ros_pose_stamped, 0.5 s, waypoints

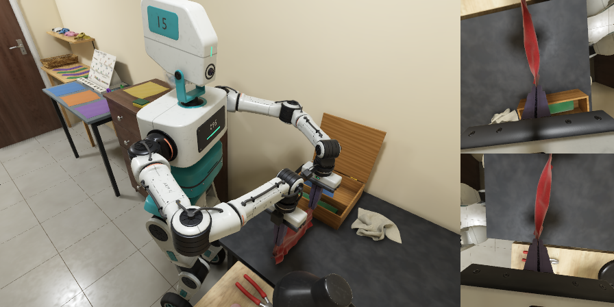R 458 -148 150, -1 0 -100, 94 -34 -1, 2. L 532 62 151, -1 0 -100, -94 34 1, 2. Base. Camera 543 -704 883, -35 74 -58, 91 42 0
right_pose: {position: {x: 0.4583, y: -0.1475, z: 0.1497}, orientation: {x: -0.817, y: -0.576, z: 0.006, w: 0.003}}
right_gripper: {position: 0.0019}
left_pose: {position: {x: 0.5323, y: 0.0619, z: 0.1514}, orientation: {x: 0.573, y: -0.819, z: -0.005, w: 0.003}}
left_gripper: {position: 0.0019}
base: {forward: 0.0000, left: 0.0000, turn_left: 0.000}

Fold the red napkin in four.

right_pose: {position: {x: 0.4627, y: -0.1486, z: 0.1239}, orientation: {x: -0.806, y: -0.591, z: 0.004, w: 0.000}}
right_gripper: {position: 0.0000}
left_pose: {position: {x: 0.5309, y: 0.0620, z: 0.1249}, orientation: {x: 0.590, y: -0.807, z: -0.001, w: 0.000}}
left_gripper: {position: 0.0000}
